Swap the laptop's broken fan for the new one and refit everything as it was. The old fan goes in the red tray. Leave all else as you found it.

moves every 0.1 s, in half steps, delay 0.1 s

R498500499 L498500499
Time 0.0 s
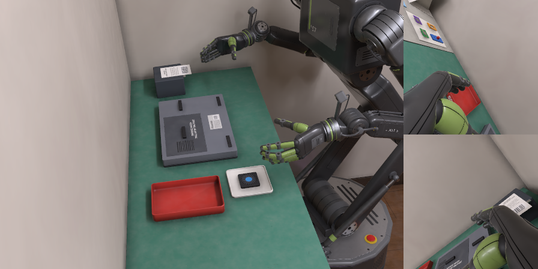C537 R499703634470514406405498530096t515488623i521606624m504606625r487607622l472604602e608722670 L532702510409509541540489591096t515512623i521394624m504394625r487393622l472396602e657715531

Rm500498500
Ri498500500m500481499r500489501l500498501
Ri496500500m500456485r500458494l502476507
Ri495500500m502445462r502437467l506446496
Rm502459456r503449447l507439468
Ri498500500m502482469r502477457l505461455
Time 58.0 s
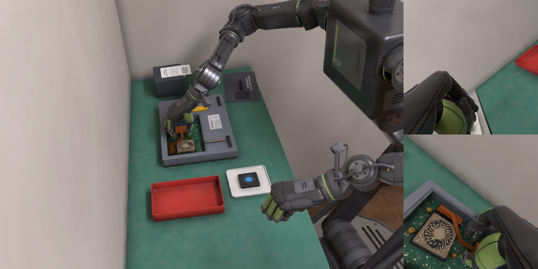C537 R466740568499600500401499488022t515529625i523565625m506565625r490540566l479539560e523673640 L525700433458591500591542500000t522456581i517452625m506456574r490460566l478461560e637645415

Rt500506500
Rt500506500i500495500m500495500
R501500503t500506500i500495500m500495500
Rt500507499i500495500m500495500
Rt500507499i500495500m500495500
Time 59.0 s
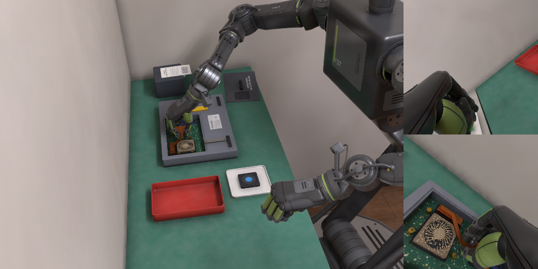C537 R466740568500600500401500488005t515535625i524554625m506554625r490540566l479539560e523673640 L525700433458591500591542500000t522456581i517452625m506456574r490460566l478461560e637645415

Rt502519494r500500497
R499498502500500500500i498493497r500500497l501501497
R499494502
R499490502r500500497
R501484503r500500497l500500498
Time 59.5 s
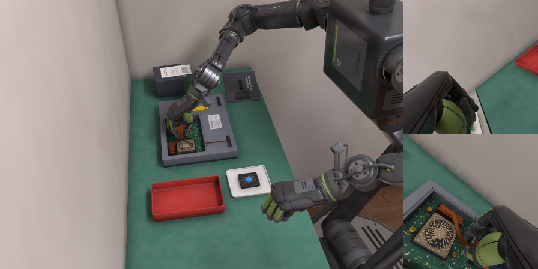C537 R466740568500600500401500487003t515537625i523555625m506555625r490540561l479540555e523673640 L525700433458591500591542500000t522456581i517452625m506456574r490460566l478461560e637645415

R501478503
R501470503t501516494i499492497r500501497l500500498
R502464501
R502464501
R502472501m500492496r500501499l500501499
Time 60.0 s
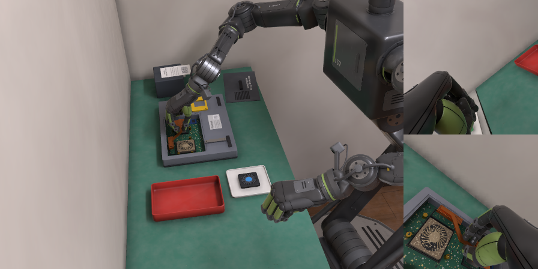C537 R466733569500600500401500488003t515537624i524555625m506555626r490541557l479540552e523671641 L525700433458591500591542500000t522456581i517452625m506456574r490460566l478461560e637645415

R502484501
R501492503
Rr499501499l500501499
hold
R504496501
R509488505
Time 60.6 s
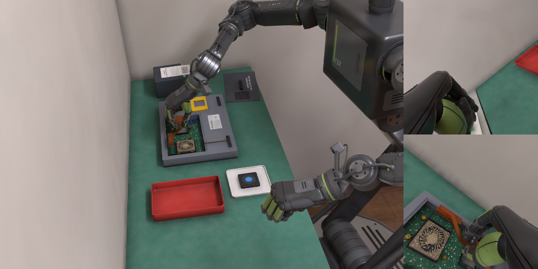C537 R466730569500600500401500487003t515537624i524555625m507555625r490542556l478542551e523670641 L525700433458591500591542500000t522456581i517452625m506456574r490460566l478461560e637645415

R519482511
R544486519
R565494531500498500500e530488542
R580498538e538484549
R586500540
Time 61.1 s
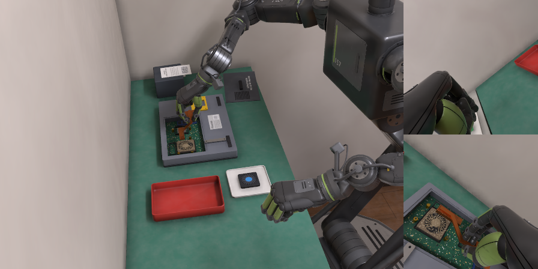C537 R477728574499600500401499487003t515537624i524555625m507555625r490542556l478542551e527668648 L525700433458591500591542500000t522456581i517452625m506456574r490460566l478461560e637645415

R584504538
R573508534501498498500
R545520522
R520530509
R506528502
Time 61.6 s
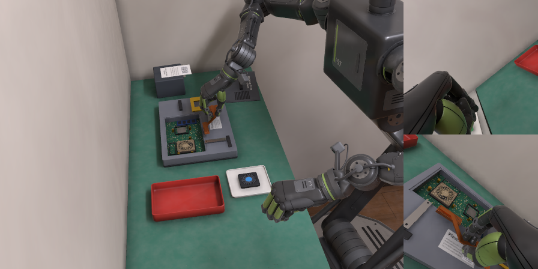C537 R494731582500600500401500486003t515537624i524555625m507555625r490542556l478542551e538666658 L525700433458591500591542500000t522456581i517452625m506456574r490460566l478461560e637645415

R502520501
R501510503
hold
hold
hold
Rt501508498i499496499m499496498
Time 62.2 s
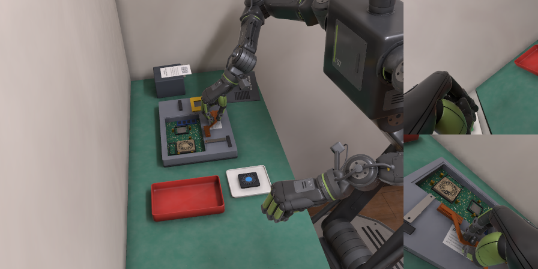C537 R495735582500600500401500486003t515537624i524555625m507555625r490542556l478542551e538668658 L525700433458591500591542500000t522456581i517452625m506456574r490460566l478461560e637645415

R500498500t500501500i500499500m500499500
Rt500498500i500502500m500502500
Rt500496500i500504500m500504500
Rt500490499i501511499m500511499r500499502l500499501
Rt500479499i500520499m500522499r500498506l501497503
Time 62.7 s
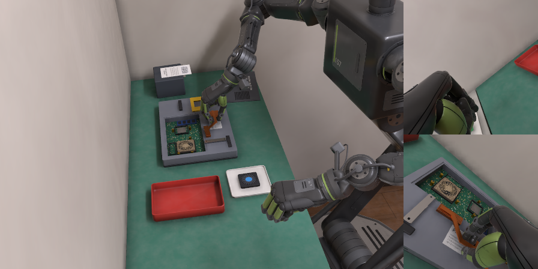C537 R494735582500600500401500486010t515534625i524558626m507559626r490542556l478542551e538668658 L525700433458591500591542500000t522456581i517452625m506456574r490460566l478461560e637645415

Rt500474500i500524501m500527500r500500505l500499504
Ri499520500r500499503l500499503
Rt500490500m500509500r500500502l501499505
Rr500500502
Rr500500502l501500504
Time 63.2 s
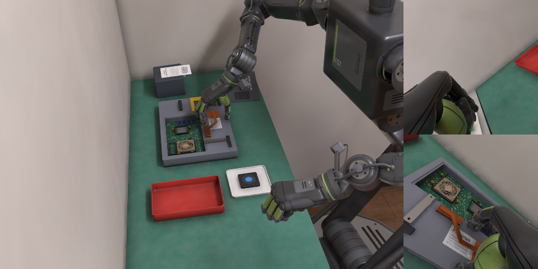C537 R494735582500600500401500486064t514507625i523586625m507587625r490541562l478539557e538668658 L525700433458591500591542500000t522456581i517452625m506456574r490460566l478461560e637645415

Rr500500502l500500502
Rr500500502
Rr500500502
R502490501
R502476501
R491466490
R474468472
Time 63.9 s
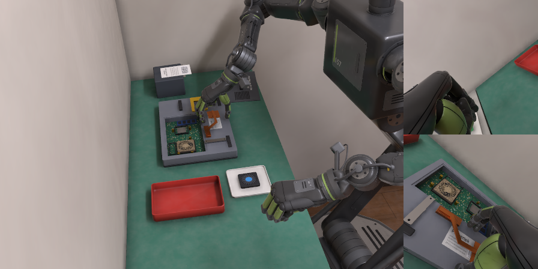C537 R494732582500600500401500486065t514507624i523586625m507586625r490541565l478539559e538667658 L525700433458591500591542500000t522456581i517452625m506456574r490460566l478461560e637645415

R456478451
R444490436e442510440
R437494430499502502500e440510429
R436496427e445512426
R442500434e455514429
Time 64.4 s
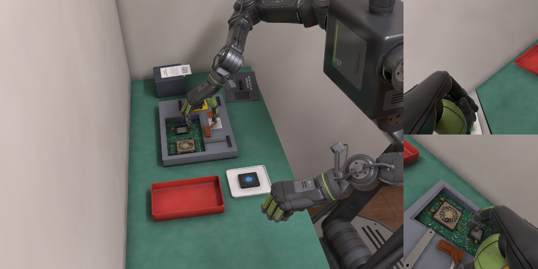C537 R484728570500600500401500486065t514507624i523586625m507586625r490541565l478539559e526669646 L525700433458591500591542500000t522456581i517452625m506456574r490460566l478461560e637645415

R450504443e465512437
R465514460e478512454
R483522481
R496522499
R501510503
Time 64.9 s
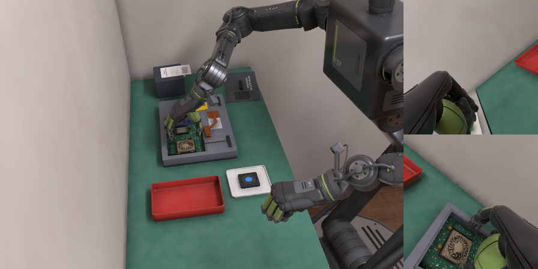C537 R470731555500600500401500487065t514507624i523586625m507587625r490541565l478539560e518672632 L525700433458591500591542500000t522456581i517452625m506456574r490460566l478461560e637645415

hold
hold
hold
R499508504
R498518506
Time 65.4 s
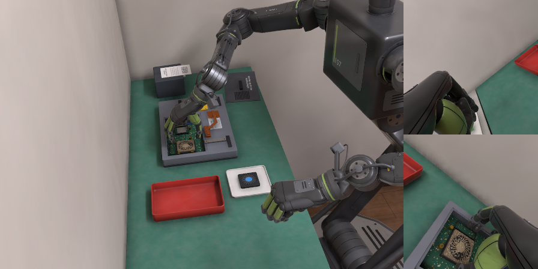C537 R470733555499600500401499487065t514507624i523586625m507587625r490541565l478539559e518673631 L525700433458591500591542500000t522456581i517452625m506456574r490460566l478461560e637645415

R498520506
R501518504
R501516503
R501514503
hold
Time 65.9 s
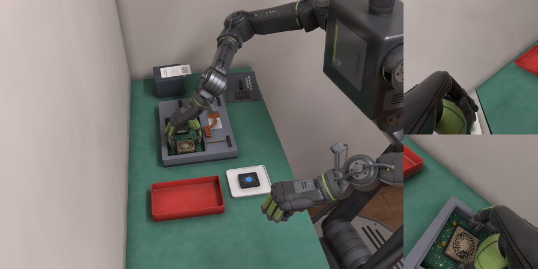C537 R470738555499600500401499487065t514507624i523586625m507587625r490541565l478539560e519675631 L525700433458591500591542500000t522456581i517452625m506456574r490460566l478461560e637645415

hold
hold
Rt501505500i500494500m500495500
hold
Ri500494500m500495500
Rt500504500i500495500m500495500
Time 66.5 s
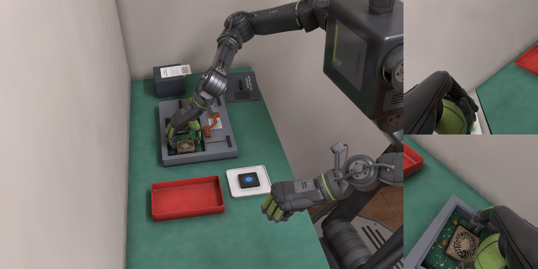C537 R470739555499600500401499487058t515510624i523582625m507583625r490541565l478539560e519676631 L525700433458591500591542500000t522456581i517452625m506456574r490460566l478461560e637645415

Rt500504500i500495500m500495500
Rt500504500i500496500m500495500
Rt500504500i500496500m500495500
Rt500499500i500496500m500495500
Ri500496500m500495500
